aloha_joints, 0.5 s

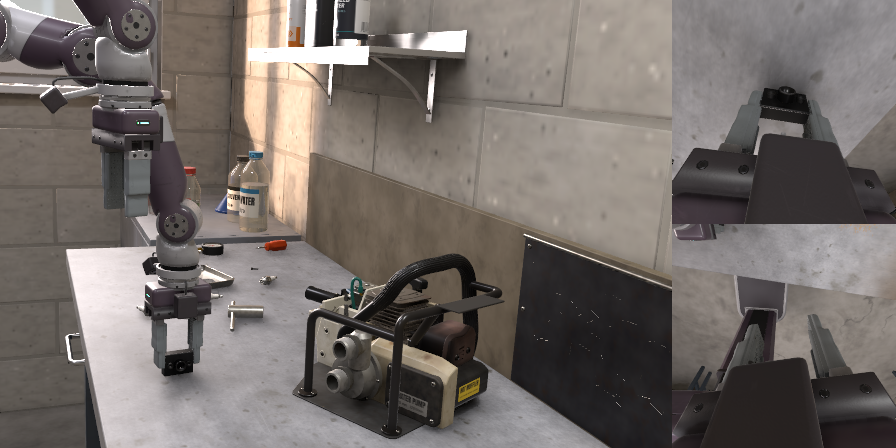R joints -11 -12 39 113 0 39 -4, 328 -138 1211, 0 0 -100, 26 -97 0, 50. L joints -24 57 32 72 0 20 -62, 440 19 927, -1 0 -100, -100 -7 1, 47. Torso joints 917. Base. Camera 139 -1122 1394, 44 88 -20, 90 -44 5
[-0.418, 0.999, 0.550, 1.252, 0.006, 0.347, -1.085, 0.50, -0.191, -0.202, 0.676, 1.976, -0.003, 0.688, -0.069, 0.54, 0.917, 0.000, 0.000, 0.000]

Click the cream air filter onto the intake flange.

[-0.419, 0.936, 0.553, 1.295, 0.005, 0.364, -1.084, 0.39, -0.191, -0.203, 0.677, 1.977, -0.003, 0.688, -0.069, 0.54, 0.917, 0.000, 0.000, 0.000]
